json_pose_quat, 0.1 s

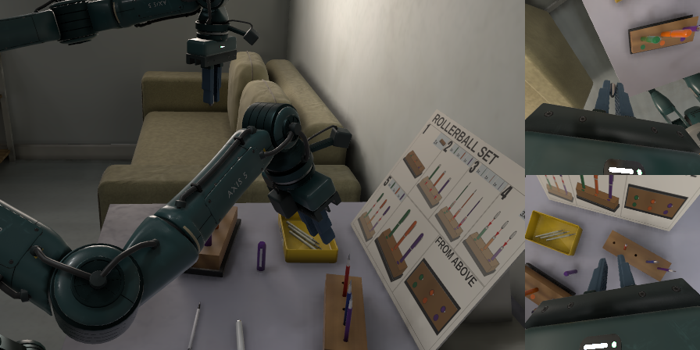R 623 -251 153, 49 8 -87, 20 -98 2, 20. L 590 173 257, -1 1 -100, -82 -57 0, 11. Base. Camera 233 -871 548, 39 84 -39, 91 -40 5
{"right": {"position": [0.623, -0.251, 0.153], "rotation": [0.015, -0.962, -0.098, -0.254], "gripper": 0.020}, "left": {"position": [0.590, 0.173, 0.257], "rotation": [0.004, -0.887, 0.462, 0.005], "gripper": 0.011}, "base": [0.000, 0.000, 0.000]}

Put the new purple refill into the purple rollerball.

{"right": {"position": [0.623, -0.250, 0.152], "rotation": [0.014, -0.962, -0.098, -0.254]}, "left": {"position": [0.590, 0.174, 0.257], "rotation": [0.003, -0.887, 0.462, 0.004], "gripper": 0.000}, "base": [-0.002, -0.013, -0.089]}
